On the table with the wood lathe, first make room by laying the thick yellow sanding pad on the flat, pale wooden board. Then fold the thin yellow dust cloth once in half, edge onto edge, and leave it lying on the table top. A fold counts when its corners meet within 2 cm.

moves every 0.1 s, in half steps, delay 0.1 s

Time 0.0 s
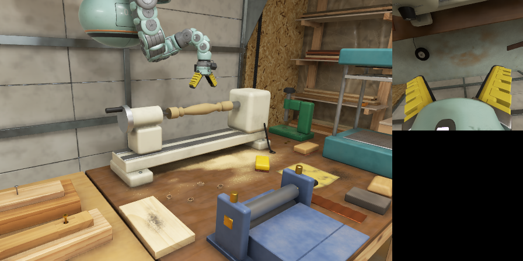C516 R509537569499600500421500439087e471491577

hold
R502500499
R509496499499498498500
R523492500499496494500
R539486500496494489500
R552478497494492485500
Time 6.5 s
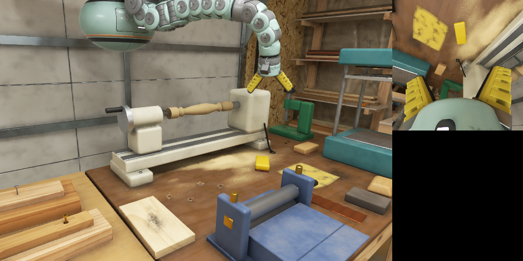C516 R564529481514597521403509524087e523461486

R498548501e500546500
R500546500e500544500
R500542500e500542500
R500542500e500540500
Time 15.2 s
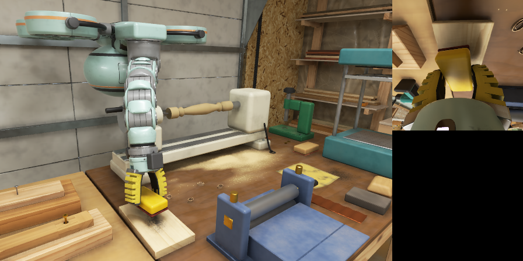C516 R474583394510596474571511569047e462515444

hold
R500500500
R500514500
R503528501498500501500
R503534501
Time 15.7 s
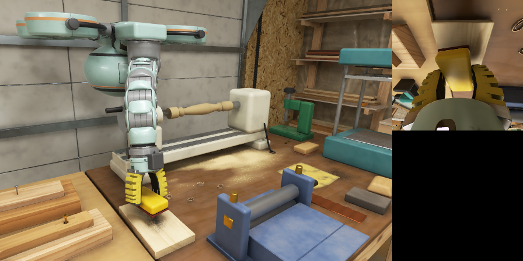C516 R474584394510596474571511569047e462516444

R503526501497500499500
R500514500
hold
hold
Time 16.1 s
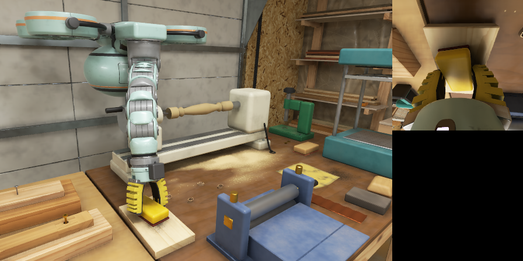C516 R474590394509596473571512569047e463521444

R499500498498500501520
hold
hold
hold
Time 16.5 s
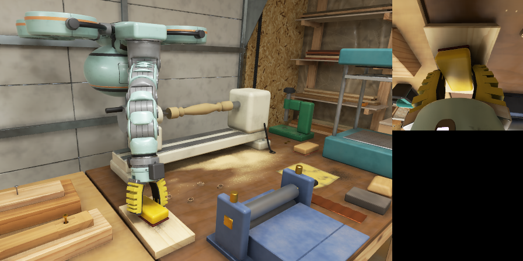C516 R474590394509596473571513569047e463520444

hold
hold
hold
hold
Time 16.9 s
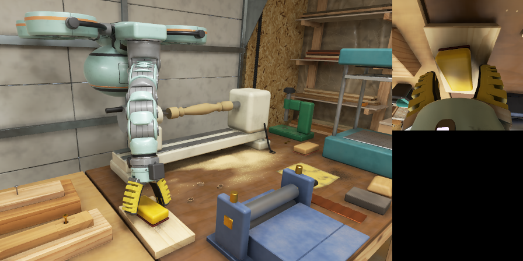C516 R474590394509596473571513569067e463520444

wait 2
R500492500
R501476502503500501500
R501462502505500501500
R500454504507500500500
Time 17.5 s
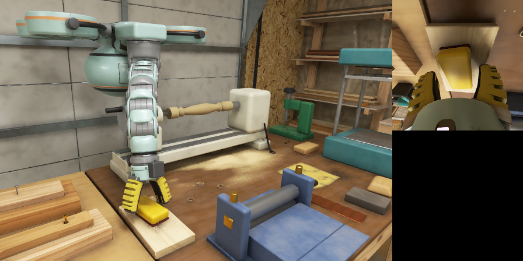C516 R474588394509596473571513569067e463518444

R499460505507500500500
R499478503
hold
R499500503
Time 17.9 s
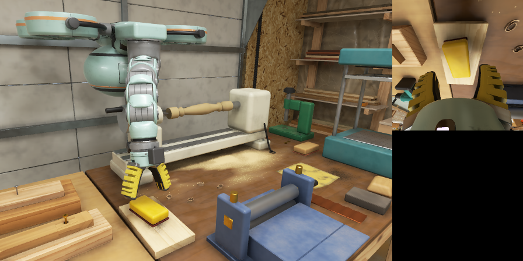C516 R474580395508597477571511570067e463513444

hold
hold
hold
R507502500500496500500
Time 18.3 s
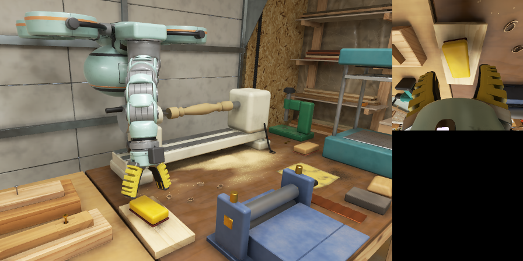C516 R474580395508597477571510570067e463512444

R519502500499488503500
R533502504499478505500
R548502507495466508500
R562504510493456509500
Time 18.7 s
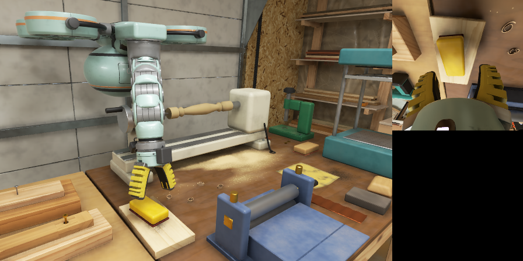C516 R479580395509597477562513577067e465513445

R576504515493448511500
R590504519491438512500e559504517
R600506524489430513500e569504522
R610506533488422514500e575506528
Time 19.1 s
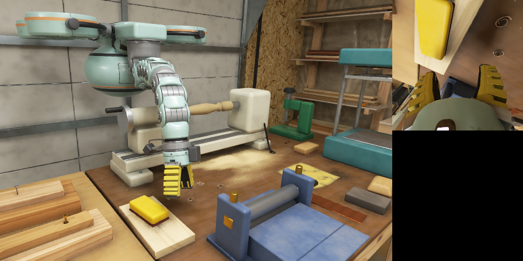C516 R496581399511596475524522595067e475514447

R617506540485416518500e579504535
R624506550483412519500e575506537
R628506559482408520500e577504543
R626506568482404520500e577504548
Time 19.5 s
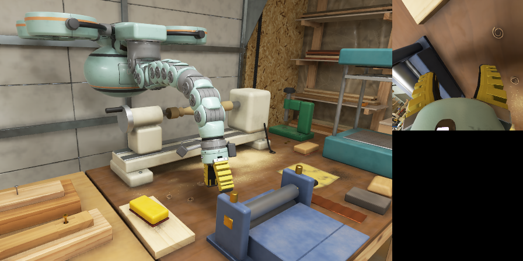C516 R521582409515595472461531587067e491516454

R626506579481404518500e577504557
R621506584478404518500e572506560
R618506590476404519500
R610504596476406519500e564506565
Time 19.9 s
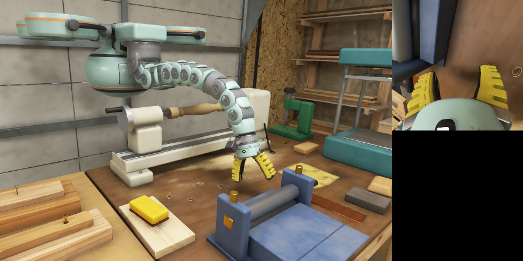C516 R547583426523593472412532534067e507517466

R602504598477410516500e560504567
R593504598476416514500e555504570
R581504594476420514500e547506563
R573502592478426510500e536504558
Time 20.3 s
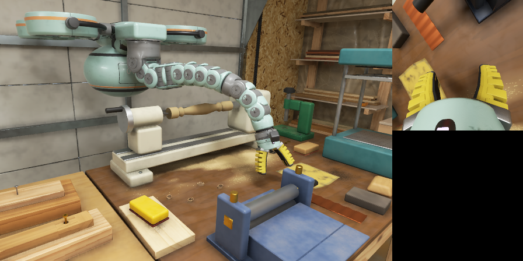C516 R568584447530591473408521468067e519519481

R560504586480436509500e533502552
R550500577482444508500e525502550
R540502564485454506500e517506541
R530502552489464504500e517504532
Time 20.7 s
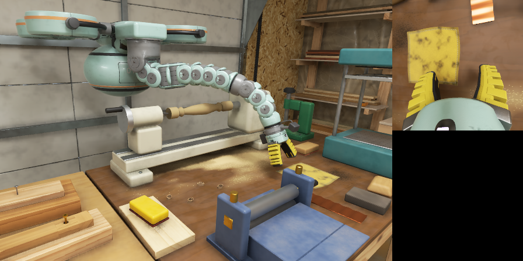C516 R580585465536590475431508428067e526520493

R521502539490474503500
R511500523494484501500
R503502510498492501500
hold
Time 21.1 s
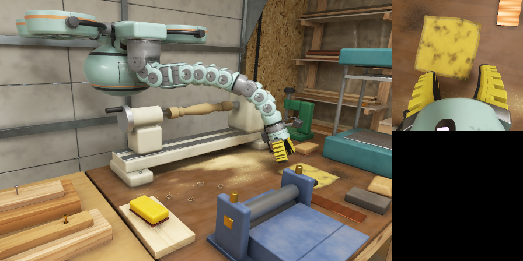C516 R584585472539589476445502417067e529520498

R501498497500500500500
hold
hold
R500502500
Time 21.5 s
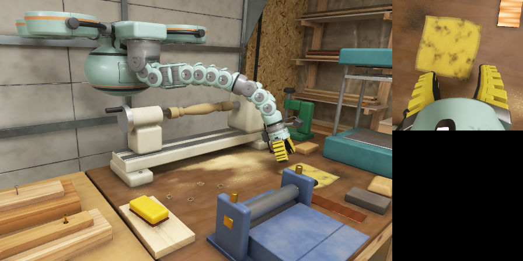C516 R584585472539589477445502416067e529521498

R503506498498500497473
R512516493497502488500
R519528489495502480500
R517536490496502477500
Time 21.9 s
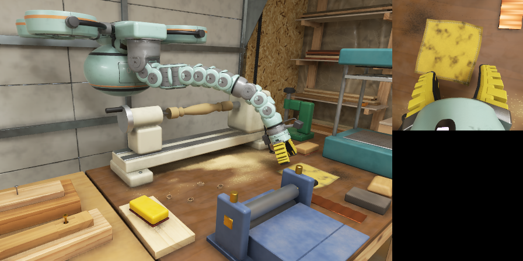C516 R586587471544586475445504417067e528522498

R514536492495502480500
R509530495495500484500
R504522500497500490500
R500512500497500495500
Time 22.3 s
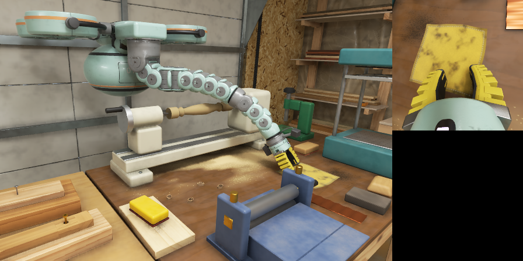C516 R588594470554580472445508417042e527531498

hold
hold
hold
hold
R500504500
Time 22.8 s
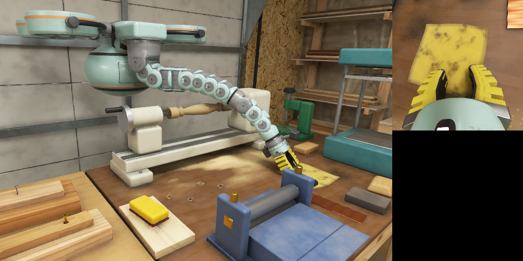C516 R588595470555579471445508417042e527532498

R500504500
R500504500
R500504500
hold
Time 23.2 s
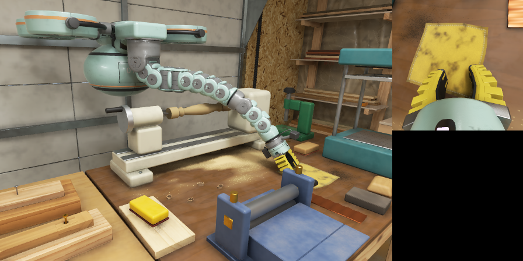C516 R588596470555578471445508417041e527533498

hold
hold
R496504500501500502500
R487504498506500506500
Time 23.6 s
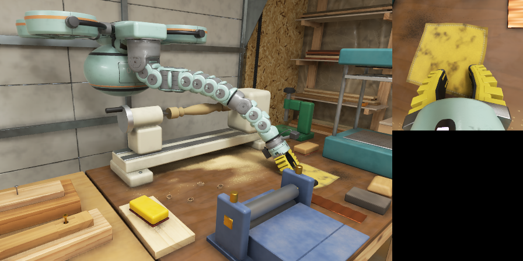C516 R588596470555579471445508417041e527533498

R475504494510500513500
R460506491514500520500
R452506489516500523500
R447504489517500525500
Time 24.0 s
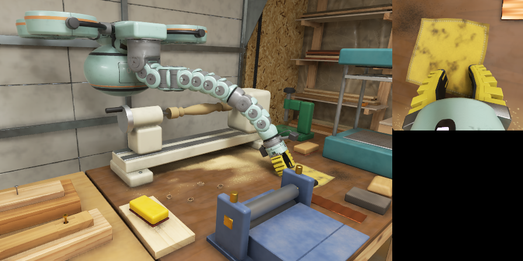C516 R583596468547585477444508417041e526530495

R446502490517500525500
R447502489516500523500
R449500488515500521500
R450500490515500521500
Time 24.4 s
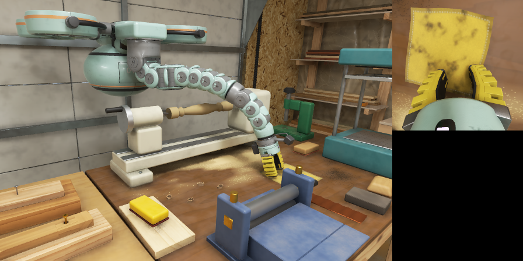C516 R571596466531594487443507418041e524525489

R447500489514500520500
R449500488513500518500
R449500488512500516500
R448500491506500510500
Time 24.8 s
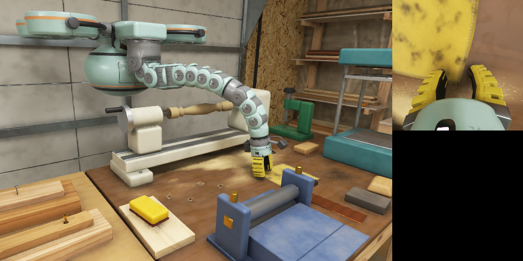C516 R561596463518598496442507419042e521522484

R447498492504500507500
R448498491505500509500
R448500491510500513500
R452498489511500514500
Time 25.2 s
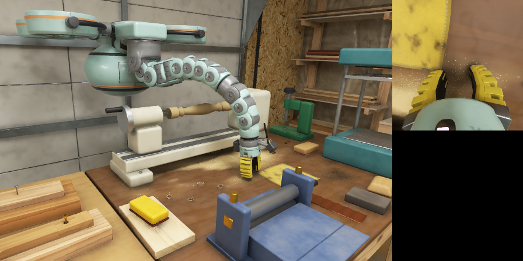C516 R549596462511599500442507419042e518517480

R452496486509500516500
R450498490510500517500
R448502494512500516500
R458502495509500511500
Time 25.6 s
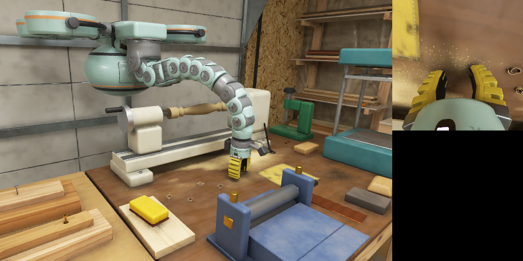C516 R539595459500600508441506420042e514516475

R471502498505500509500
R486500499
hold
hold
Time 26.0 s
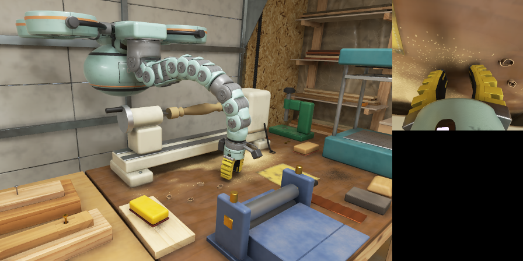C516 R533595459495599511440506420042e512516473

hold
R526488505498500497500
R554476510494500490500
R577474513491502484500
R584480513489502481500
